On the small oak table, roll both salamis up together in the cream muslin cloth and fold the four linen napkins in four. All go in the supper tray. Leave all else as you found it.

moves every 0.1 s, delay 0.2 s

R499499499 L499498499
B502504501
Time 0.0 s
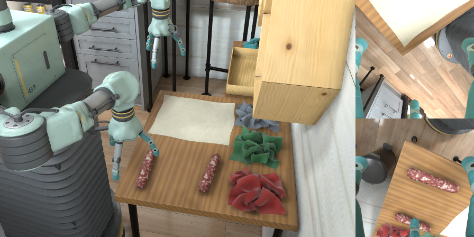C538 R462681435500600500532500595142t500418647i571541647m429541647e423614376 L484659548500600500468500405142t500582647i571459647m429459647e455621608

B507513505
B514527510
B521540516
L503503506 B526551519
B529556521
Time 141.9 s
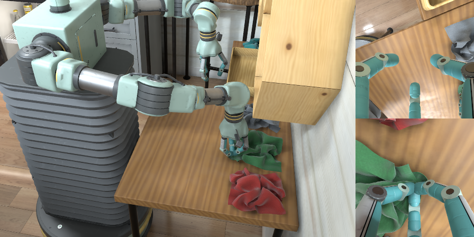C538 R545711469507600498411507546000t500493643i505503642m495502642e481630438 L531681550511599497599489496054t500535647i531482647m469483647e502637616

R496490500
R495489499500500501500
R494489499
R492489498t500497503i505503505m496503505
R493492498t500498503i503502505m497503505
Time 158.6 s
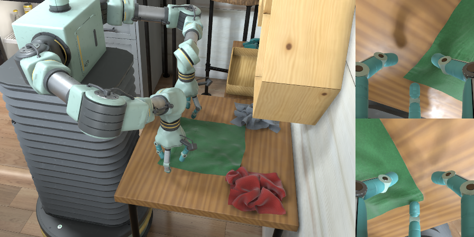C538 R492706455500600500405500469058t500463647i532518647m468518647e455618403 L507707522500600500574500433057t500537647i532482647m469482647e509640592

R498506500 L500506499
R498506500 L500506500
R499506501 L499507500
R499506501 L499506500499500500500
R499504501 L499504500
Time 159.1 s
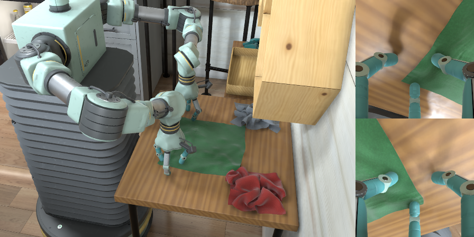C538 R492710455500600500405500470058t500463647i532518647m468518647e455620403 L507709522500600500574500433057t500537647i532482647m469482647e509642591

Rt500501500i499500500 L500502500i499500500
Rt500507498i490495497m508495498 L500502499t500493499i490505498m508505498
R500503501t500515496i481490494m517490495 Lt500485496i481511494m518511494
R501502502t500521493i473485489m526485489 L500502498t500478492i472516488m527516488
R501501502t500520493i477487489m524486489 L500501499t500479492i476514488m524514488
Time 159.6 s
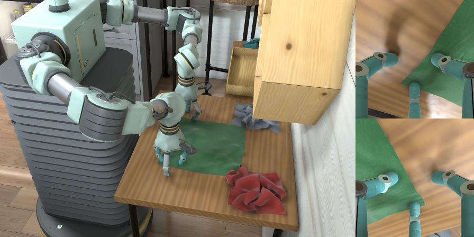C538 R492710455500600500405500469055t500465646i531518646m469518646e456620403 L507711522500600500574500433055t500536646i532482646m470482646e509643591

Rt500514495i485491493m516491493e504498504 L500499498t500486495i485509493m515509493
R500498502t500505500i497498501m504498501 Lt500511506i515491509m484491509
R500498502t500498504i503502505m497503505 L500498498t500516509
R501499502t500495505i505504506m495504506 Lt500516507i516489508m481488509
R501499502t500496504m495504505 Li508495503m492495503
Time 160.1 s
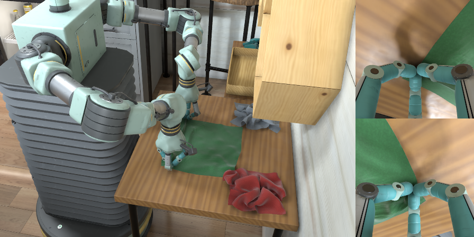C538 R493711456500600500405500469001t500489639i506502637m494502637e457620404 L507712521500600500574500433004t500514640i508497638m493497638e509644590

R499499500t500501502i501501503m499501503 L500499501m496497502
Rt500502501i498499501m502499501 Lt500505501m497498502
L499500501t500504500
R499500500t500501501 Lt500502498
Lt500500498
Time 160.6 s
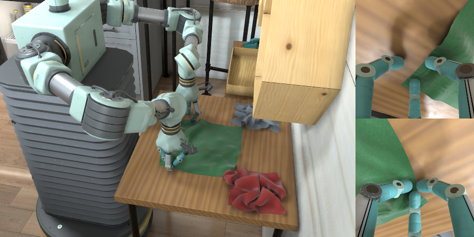C538 R493711456500600500405501469009t500487644i511506644m490506644e457620404 L507711520500600499574499433037t500527646i523486646m477487646e509643590

Rt500499501i500501501m499500501 Lt500498500
Ri501501501m498501501
Rt500498502i502502502m497501502 Lt500499502m497498501
Rt500497502m497502502 L499501501
R499501501i502501501 L499503500
R499502501t500496502i503501501m497502502
R500502502 L499503499
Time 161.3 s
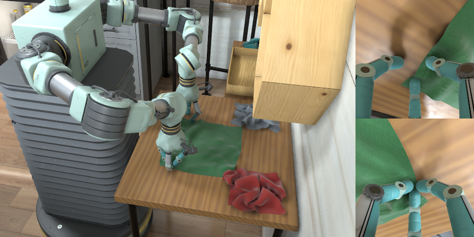C538 R493711456501600500405501469007t500489645i510506645m490505645e457620404 L507711520500600499574500433038t500527647i523486646m477487646e509643590

R500502502500500501500t500490502i508505501m491505502 L499503499
R501502502t500494502i504502501m495503502 L499503498i500501500
R501502502t500491502i507504501m491505502 L500503498
R501502502t500494503i504502502m494504503 L500503498m496499502
R501502502t500493503m493504503 L500503498
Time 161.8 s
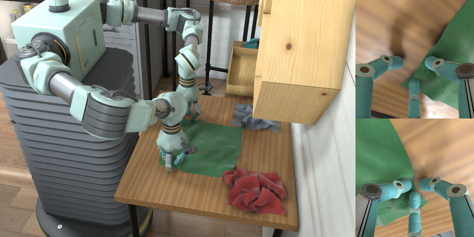C538 R493711456500600500405500470014t500486645i514509645m488507645e457620405 L507711520500600499574500433038t500527646i524485646m477486646e509643590

R501503502t500497501i501499500m498501501 L500503498i499502500
R501503502t500505498i491494496m508495496 L500503497t500502500m495500502
R501503502t500513493i482488489m518490489
R501502502t500518490i476486484m523487484 L500503498m495501502
R500501502t500514493i482490488m518490488 L500503498m494501502
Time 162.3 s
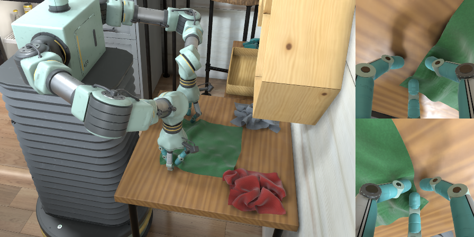C538 R494711457500600500405500469011t500487644i512507644m489506644e458620405 L508711519500600499574500433038t500527646i523487646m478485646e509643589

R500499502i485492490 L500503498
R500499502 L500503498t500501501m494502502
R501499502t500511494 L500503498i500500501
R501500502t500512494i484491489m516491489 L501503498
R501500502 Lm494501502
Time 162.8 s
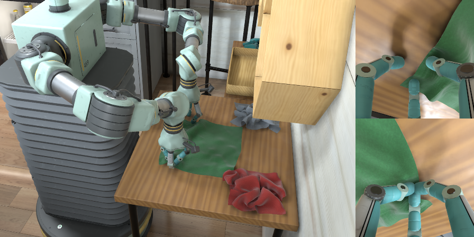C538 R495711458500600500405500470000t500493642i506503641m495502641e459621406 L508711518499600499574500433038t500528646i523487646m477486646e509643588

Rm517491488
Rt500512493m517490488 Li501501500
Ri483490488
L499504500m496500501
Rm518490487
Rt500513493
Lt500500499m497500501
L499502500t500499500
R499499501 L499496500
R499498500t500513492i482490487m518489487 L499490501501500499500t500501500
R499497500 L499484501501500498500t500501500
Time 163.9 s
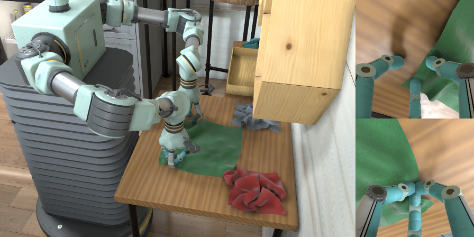C538 R495711458500600500405500470000t500494643i506503642m495503642e459621406 L508711517500600499574500433039t500528646i524487647m475487647e509643587

R499496500 L498481502501500497500t500502500i501499500m500499500
R498495501m519489486 L497483502501500495500m501499499
R498495501i482490487 L497487502502500494500t500503500i502498500m500498499
R498495501 L497492503502500494500t500502500
R499496500t500498503i502501504m498501504 L498495502502500494500t500503500i503498500m498498500
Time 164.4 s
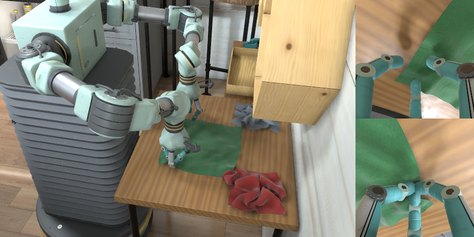C538 R495711458500600500405500469000t500493643i506503642m495503643e459620406 L508706517502600501574499433042t500529647i525486647m473486647e510639587

L498498502
Rt500500503i501501503m499501503 Lm499499500
Rt500503501i497499501m503499501
Rt500505500i496498500m504498500
R499498501t500506500i495497500m505497500 L499498501500500499500
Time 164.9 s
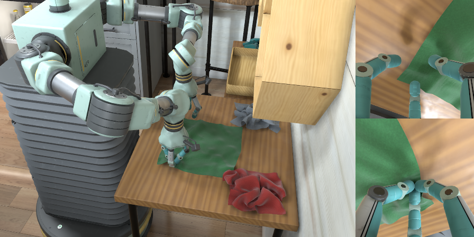C538 R495710458500600500405500469002t500491647i508504646m493504646e459619406 L508704518510600503574495433048t500532647i528484647m472484647e510637586

R499496501t500507499i494496499m506496499 L499498502501500497500
R499495501t500508499i493496499 L498497503502500494500t500502500i502499500m498499500
R499494501t500511494i487493492m513492492 L497498503503500493500
R498494500t500520488i477486483m523486483 L497498503503500492500t500504500i503498500m497498500
R497494500t500528482i468481473m532481473 L497499503503500492500
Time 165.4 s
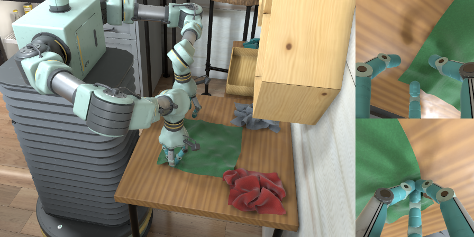C538 R495709458500600500405500470000t500493649i507504649m494504649e459619406 L508704519512599504574493433049t500532647i528484647m472484647e510636585

R497495500t500527483i469482474 L497499503502500492500t500503500i503498500m497498500
R497495501t500501498i498498498m502498498 L496499503502500492500
R497495501t500500498i499499498m501499498 L497499503502500493500t500503500i502499500m497498500
R497495500t500500498 L497499503502500493500t500502500
R497495500t500503498i496498498m503498498 L498499503502500494500t500503500i502499500
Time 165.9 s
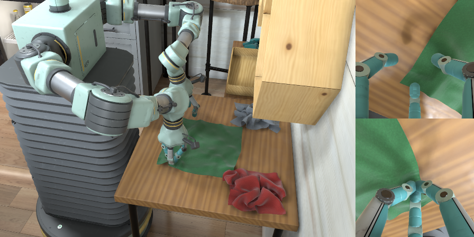C538 R494707458500600500405500469000t500495648i506504649m495504649e458618406 L507704520523597507573488432058t500537647i532482647m468482647e511634582

R497495500t500505497i493496496m507496496 L497499502502500494500
R498495501t500506497 L497499502t500501500
R498496501 L498499502501500497500
hold
hold
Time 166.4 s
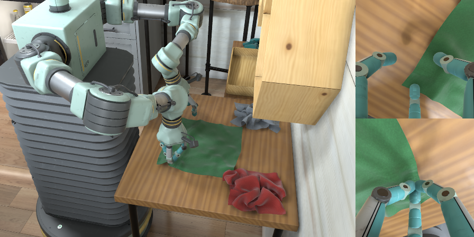C538 R493706458500600500405500469000t500493647i506504648m494504648e457617405 L507704521532594510571483432063t500540647i534480647m466480647e511632579

hold
R499498500498500498500
R498498500497500497500t500503498i495498497m504498497
R497498500496500495500t500497499i501501498m498501498
R496498501496500495500t500496499i502502499m497501499 L498499501
R496498500496500495500t500490499i508505499m492505499
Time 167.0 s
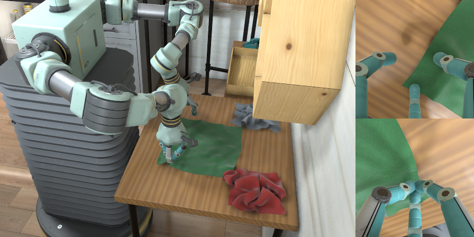C538 R493705458501600499405501470000t500493647i506504648m494504648e457616405 L507704521533594510571483432063t500540647i534480647m466480647e511632579

R496498500496500495500t500495500i504503500m496502500 Le500496498
R496498500496500496500t500492500i508504500m492504500 L498499501
R496498500496500496500m495503500
R497498500496500495500t500494500i506503500m494504500
R497498500495500495500m496502500 L498499501
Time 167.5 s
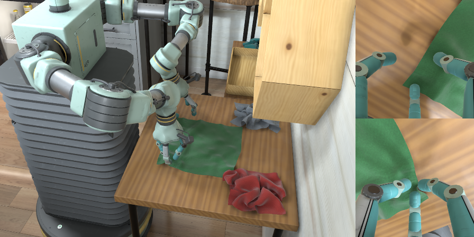C538 R492705457508599493405505469014t500485646i512508646m487507646e458615406 L506704521533594510571483432063t500540647i534480647m466480647e511631578

R497498500495500495500t500495500i505502500m496502500
R496498500495500495500t500496500i504502500m496502500
R496498500496500495500t500495500i505502500m496502500
R496498501496500495500t500496500i504502500m496502500 L498499501
R496498500496500496500t500495500i504503500m496502500
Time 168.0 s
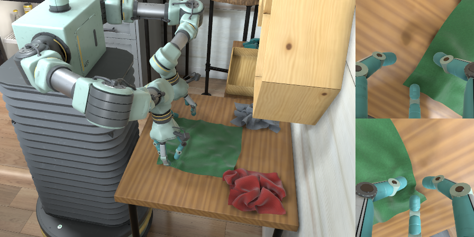C538 R491705457514598487405510469030t500477646i519511646m481511646e459614407 L506704521533594510571483432063t500540647i534480647m466480647e511630578

R496498500496500496500i504502500m496502500 L498499501501500500500
R497498500496500496500t500496500i504503500m495503500
R497498500496500495500t500496500i504502500 L499499501
R497498500496500495500t500495500i504502500m496503500
R496498500496500495500t500496500i504502500m496502500 L498499501
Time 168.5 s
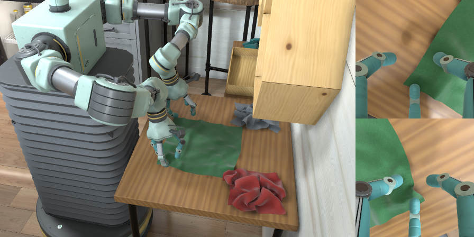C538 R490704456520596482406514468042t500471646i525515646m475514646e460614409 L506704521533594511571483432063t500540647i534480647m466480647e511630578

R497500500t500496500m497502500 L498501501
R499502500t500496500i504502500m496502500 L498503501
R500504499 L499505501
R501504499499500500500t500497500i503502500m497502500 L500505501
R501504499 L500505501
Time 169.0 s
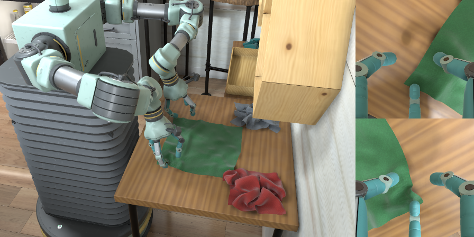C538 R490704456526594477407517467054t500464646i530517647m470517646e462613410 L505704521533594511571483432063t500540647i534480647m466480647e511631577

R501504499t500497500i503502500m498501500 L499505501
R501504500i502501500m498501500 L499505501
R501504500 L499504500
L499503500
R500501500
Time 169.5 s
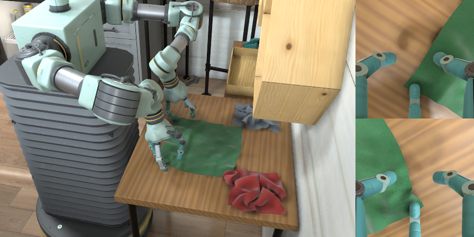C538 R490707455525594476407517467063t500460646i534520647m466519646e463615411 L505707521533594511571483432063t500540647i534480647m466480647e511633577

R502500499 L502500500m499500500
R504500499 L505500500m498499500
R506499499m498501501 L507500500
R507499499 L508499499
R508499499 L507499499m497499501
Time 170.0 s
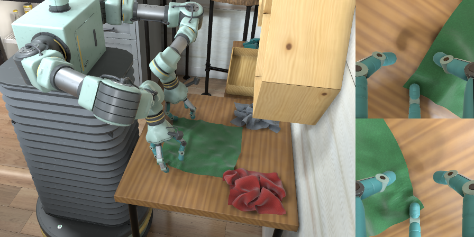C538 R491707455525594477407517467063t500460646i534520647m467519646e463616410 L506707521532594511571483432062t500540647i534480647m467481646e511633577

R508500499 L507499499
R508500499m498501501 L507499499
R508500499m497501501 L508500499m497500501
R508500499 L508500499
R507500499 L507500499
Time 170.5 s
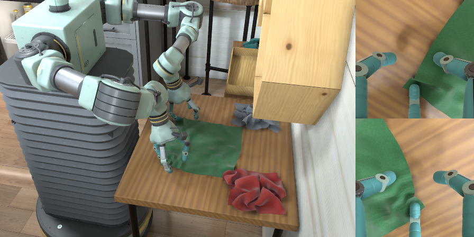C538 R494707454525594477407517467064t500460646i534520647m466520646e463615411 L509707520532594511571483432063t500540647i534480647m466480646e511633578

R505500499 L505500500
hold
L501500501
Rm496500501
hold
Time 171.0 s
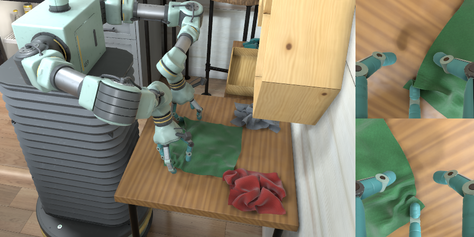C538 R497707454525594477407517467064t500460646i534520647m466520646e463615411 L511707520532594511571484432064t500540647i534480647m465480647e511633578

hold
R499500500501500500500t500502500i497498500m502498500 L499501500499500501500t500498500i497502499m502501500
R499501501502500501500t500506499i492496498m507496498e500500501 L498502500499500502500t500494499i492504498m507504499
R500502500503500504500t500501500i498499500m502499500e498501498 L498503500498500505500t500499500i498501500m501500500
R501502500505500506500t500504500i495497499m506497499 L498503501497500507500t500496499i495503499m505503499
R501502500506500508500t500500501i502501501m498501501 L499502501496500510500t500497501i499501501m502501501
R501502500508500508500t500499501i501500501m499501501 L499503500496500511500t500498500i498501500m502501500
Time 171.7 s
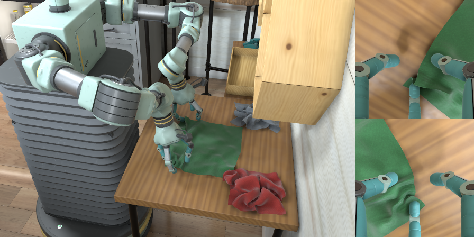C538 R497708454523595479407515468055t500463646i530517646m470517646e462615410 L511708520529595510572485432055t500537646i530483646m470482646e511634579

R501503499508500509500t500500501i502501501 L499502500496500511500t500495499i494504498m506503499
R501503499508500509500t500501500i499500500m499500501 L499503500496500511500t500495500i496502500m503502501
R501503499507500509500t500502500i499500500m498500501 L499502500496500510500
R501503500507500508500m499500501 L499503500496500510500t500497501i498501501m502501501
R501504500507500508500t500505499i495497499m504498500 L499503500496500511500t500499500i500500501m499500500
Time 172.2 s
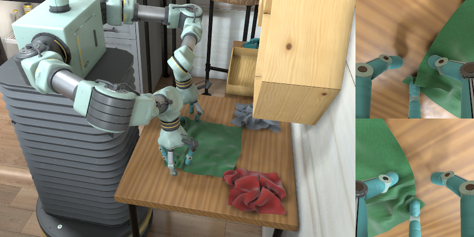C538 R497709454511599489405507469054t500464647i530518647m471517646e459617407 L510710519514599505573493432042t500531646i525486646m475485646e510637584

R501504500508500508500t500504500i497498500m501499501 L499503500497500511500t500496499i495503499m504503499
R501503501t500503499i497498499m502498500 L499502500t500496500i498501500m501501501
Rt500506499i493496498m506496499 L499501500499500504500t500497499i497502499m501501500
R501501502t500501500i499500500m499500501 L499501499t500495499i494504498m505503499
Rt500503499i496498499m503498499 Lt500493498i490506497m508505497
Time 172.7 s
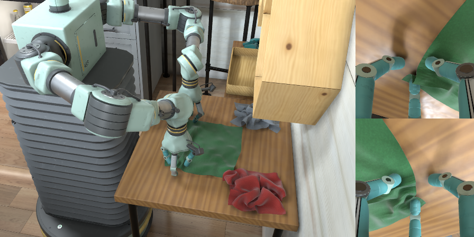C538 R498711454500600500405500469046t500469646i527516646m474516646e458619405 L510711519500600501574500433034t500526646i522487646m479488646e510641588

R500500502t500506498i493496498m506496498 Li492505497
R500501502m507495498 L499500500t500495499i494503498m506504498
R500500503t500505499i494496498 L499500499t500496500i496502499m504503499
Rt500504500i496497499m504497499 Lt500497499m503502499
R500499503t500504500i497498499m503498499 L499499499t500497499i497502499m503502499
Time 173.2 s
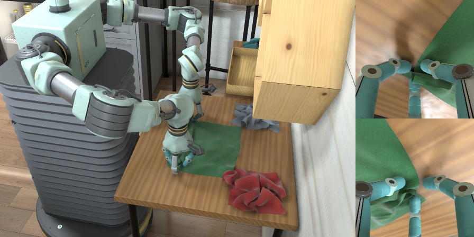C538 R498711454500600500405500469031t500475644i519511644m481512644e458620406 L510711518500600500574500433017t500519644i513493643m486492643e509641588

Ri497498500m503498500 Lt500497500m503501500
R500499502t500503500i497498500m503498500 L499499499i498501500
R500499502t500503500i497498500m503498500 Li498501500m502501500
R500499503t500503500 L499499499t500498500i498501500m503502499
Rt500503499i497498499m503498499 Lt500498499i497501499
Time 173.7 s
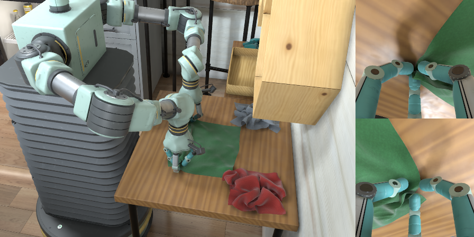C538 R499711455501600500405501469019t500481644i514508643m486508643e459620406 L510711518500600500574501433008t500514644i509495642m490494643e510641587

R500499503t500503500 L500500499t500497499m503502499
Ri497499500m503499500 L500500499i497501499
R500499503t500502500i498499500m502499500 Lt500498500
Rt500502500i498499500m502499500 L499499499i497501499m503502499
R500500503t500503500i498499500m502498500 L499499499
